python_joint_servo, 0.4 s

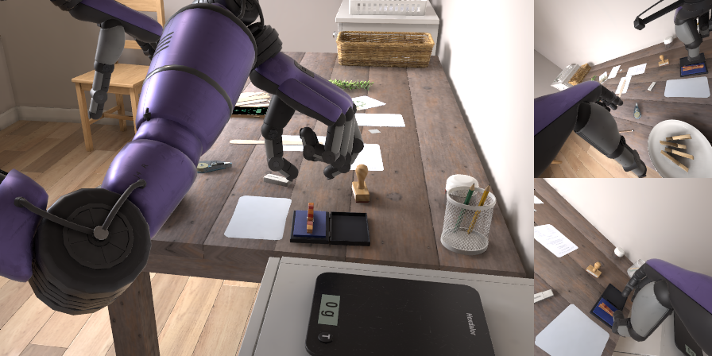R joints 55 29 -37 96 17 -107 62, 881 -399 113, -3 0 -100, 80 -59 -2, 25, tips 27 46 204, 28 118 201, 11 76 127, -18 70 114, -37 69 103. L joints 88 16 -81 109 48 -99 86, 715 -24 196, 0 0 -100, -100 0 0, 168, tips 26 19 216, 37 -183 218, 7 -183 219, -22 -184 213, -49 -181 180. Torso joints 394. Camera 289 -1124 551, 51 75 -43, 82 -57 -1
right.servo_j([0.960, 0.508, -0.640, 1.672, 0.303, -1.859, 1.084])
right.gripper.move(0.025)
right.move_thumb(0.027, 0.046, 0.204)
right.move_index(0.028, 0.118, 0.201)
right.move_middle(0.011, 0.076, 0.127)
right.move_ring(-0.018, 0.070, 0.114)
right.move_little(-0.037, 0.069, 0.103)
left.servo_j([1.537, 0.282, -1.410, 1.905, 0.844, -1.720, 1.507])
left.gripper.move(0.168)
left.move_thumb(0.026, 0.019, 0.216)
left.move_index(0.037, -0.183, 0.218)
left.move_middle(0.007, -0.183, 0.219)
left.move_ring(-0.022, -0.184, 0.213)
left.move_little(-0.049, -0.181, 0.180)
torso.move(0.394)

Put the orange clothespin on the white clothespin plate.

right.servo_j([0.941, 0.482, -0.676, 1.640, 0.243, -1.827, 1.160])
right.gripper.move(0.030)
right.move_thumb(0.028, 0.042, 0.200)
right.move_index(0.027, 0.122, 0.202)
right.move_middle(0.011, 0.076, 0.130)
right.move_ring(-0.018, 0.070, 0.116)
right.move_little(-0.037, 0.068, 0.104)
left.servo_j([1.538, 0.283, -1.408, 1.905, 0.847, -1.719, 1.505])
